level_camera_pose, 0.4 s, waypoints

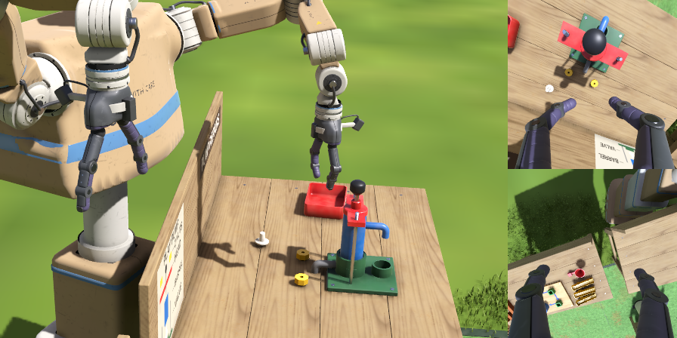R -186 506 1109, 3 100 -1, 44 0 90, 126, tips 0 -74 146, 0 74 147. L 185 765 1742, 0 100 0, 37 0 -93, 49, tips 0 33 146, 0 -33 147. Base. Camera 1034, 1 40 92, 100 -3 0
R454626527503600499544500590126t500500500i500500500 L546691686500600500537500407049t500500500i500500500 B500500500

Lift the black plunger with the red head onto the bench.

L567689692500600500492500400050
